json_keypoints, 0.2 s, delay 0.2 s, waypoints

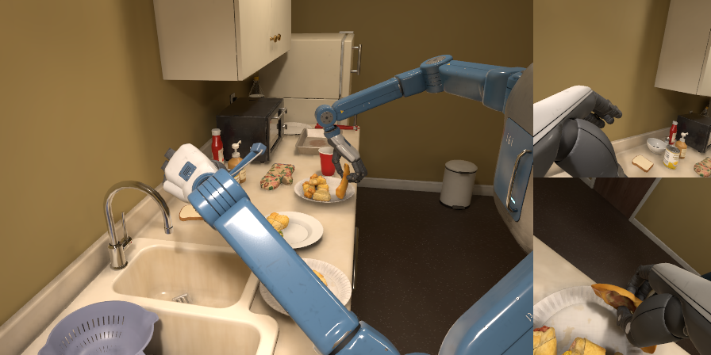R 571 -660 81, 24 1 -97, -97 -4 -24, 9, tips 29 87 161, 33 116 149, 7 120 157, -19 111 150, -45 97 129. L 833 76 390, 3 -84 -55, -87 24 -42, 136, tips 21 15 175, 30 -148 177, 6 -149 178, -18 -150 173, -40 -147 146. Camera 506 887 759, 21 -89 -40, -97 -22 -3
{"right": {"points": [542.0, -661.7, 197.4, 584.8, -659.4, 84.4, 556.7, -660.6, 77.5], "thumb": [28.7, 87.4, 161.4], "index": [33.2, 115.6, 148.7], "middle": [6.8, 119.7, 157.5], "ring": [-19.0, 111.4, 150.1], "little": [-44.7, 97.0, 129.3]}, "left": {"points": [828.9, 176.5, 455.8, 764.7, 94.8, 357.2, 901.3, 57.3, 423.3], "thumb": [21.3, 15.4, 175.3], "index": [29.9, -148.5, 177.0], "middle": [5.6, -149.0, 177.9], "ring": [-17.8, -149.9, 172.6], "little": [-39.9, -147.0, 145.9]}}

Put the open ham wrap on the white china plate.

{"right": {"points": [555.1, -657.8, 217.1, 593.0, -655.4, 102.9, 573.6, -656.3, 98.2], "thumb": [29.5, 91.8, 158.4], "index": [33.1, 114.2, 148.9], "middle": [6.9, 119.3, 158.2], "ring": [-19.1, 111.2, 149.8]}, "left": {"points": [829.3, 176.3, 455.4, 765.3, 94.5, 356.8, 901.8, 57.1, 423.2]}}
